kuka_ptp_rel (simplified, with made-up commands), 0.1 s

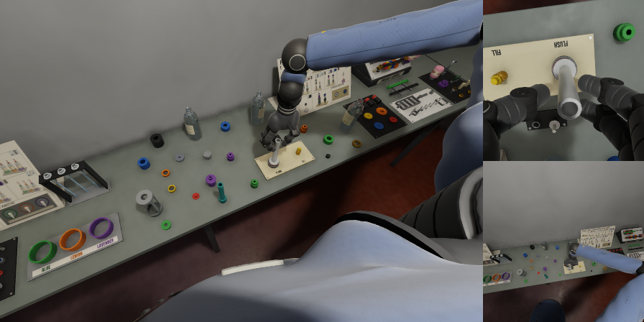R joints 89 60 -112 119 -69 -10 63, 590 -365 159, -2 2 -100, 11 99 2, 29, tips 0 -26 176, 15 25 178, -15 25 178. Torso joints 905. Base. Head -21 57. Camera 122 -34 887, 51 -19 -84, -36 -93 0

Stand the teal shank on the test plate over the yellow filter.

PTP_REL {A1 0.18, A2 0.06, A3 0.11, A4 0.21, A5 -0.24, A6 0.12, A7 0.17}
GRIP(29.2)
